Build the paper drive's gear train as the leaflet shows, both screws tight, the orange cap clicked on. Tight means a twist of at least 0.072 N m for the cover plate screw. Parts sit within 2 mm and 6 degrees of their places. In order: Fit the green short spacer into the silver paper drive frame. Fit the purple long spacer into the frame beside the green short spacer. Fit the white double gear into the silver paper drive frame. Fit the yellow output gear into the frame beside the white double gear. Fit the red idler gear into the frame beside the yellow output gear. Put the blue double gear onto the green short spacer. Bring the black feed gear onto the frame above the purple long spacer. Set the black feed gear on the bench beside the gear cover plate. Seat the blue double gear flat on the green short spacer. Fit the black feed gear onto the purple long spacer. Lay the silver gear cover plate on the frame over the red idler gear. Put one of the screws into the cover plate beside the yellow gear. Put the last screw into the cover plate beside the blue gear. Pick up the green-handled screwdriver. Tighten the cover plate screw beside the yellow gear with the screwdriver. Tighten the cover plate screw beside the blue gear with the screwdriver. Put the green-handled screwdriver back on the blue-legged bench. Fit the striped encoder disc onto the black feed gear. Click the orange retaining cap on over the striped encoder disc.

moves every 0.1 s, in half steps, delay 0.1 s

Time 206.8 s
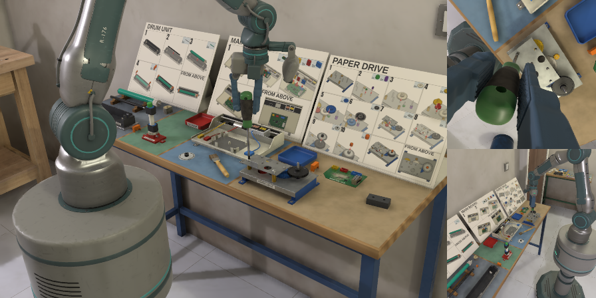C527 R510633563493600505598508480031e446515522

R499502484501584502500
R498502488499560503500
R495500494498532501500
R494500497499510501500
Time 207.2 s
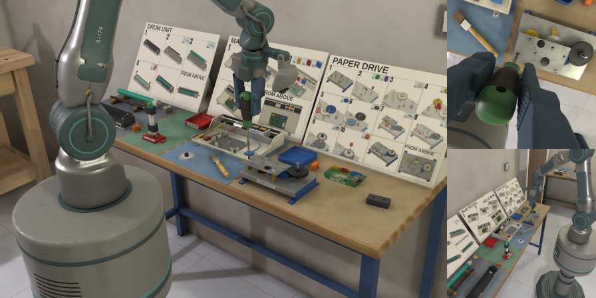C527 R511633560497600508574508433031e444514519

hold
hold
R494496497
R494494497
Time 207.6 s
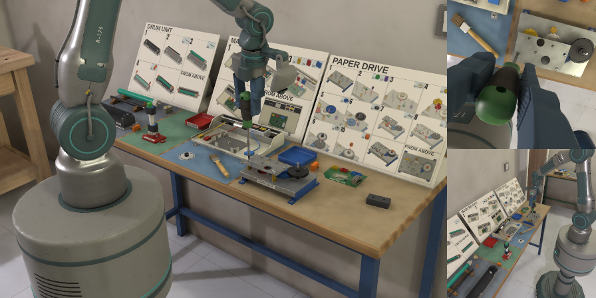C527 R511633560497600508571508430031e443514519

R496490499
R497488500500496500500
R499490501500478500500
R497494506500454500500
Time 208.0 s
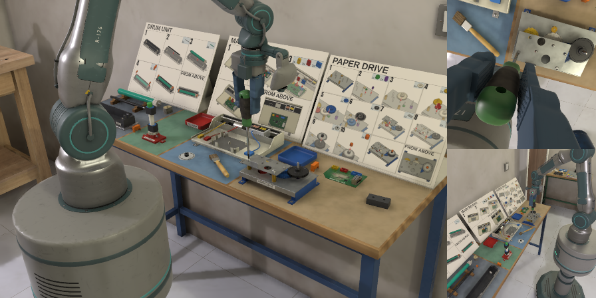C527 R510632560497600508572508431031e443514519

R495498512500426500500
R491498516500406500500
R489496514500396500500
R486498512500394500500
